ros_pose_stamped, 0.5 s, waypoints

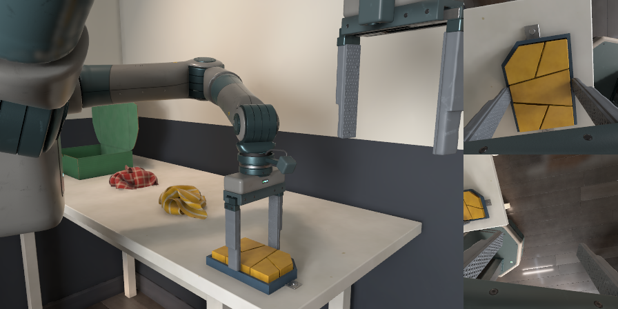R 470 -404 1104, 0 0 -100, 0 -100 0, 128. L 466 -102 833, 0 0 -100, -95 -30 0, 106. Base. Camera 101 -718 1164, 45 88 -18, 89 -46 -1
right_pose: {position: {x: 0.4696, y: -0.4041, z: 1.1040}, orientation: {x: -1.000, y: 0.000, z: 0.001, w: 0.001}}
right_gripper: {position: 0.1280}
left_pose: {position: {x: 0.4661, y: -0.1022, z: 0.8327}, orientation: {x: -0.807, y: 0.590, z: 0.001, w: 0.001}}
left_gripper: {position: 0.1065}
base: {forward: 0.0000, left: 0.0000, turn_left: 0.000}

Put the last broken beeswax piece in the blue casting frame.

right_pose: {position: {x: 0.4696, y: -0.4040, z: 1.1041}, orientation: {x: -1.000, y: 0.000, z: 0.001, w: 0.001}}
left_pose: {position: {x: 0.4662, y: -0.1023, z: 0.9318}, orientation: {x: -0.810, y: 0.586, z: 0.003, w: -0.001}}
base: {forward: 0.0000, left: 0.0003, turn_left: 0.000}
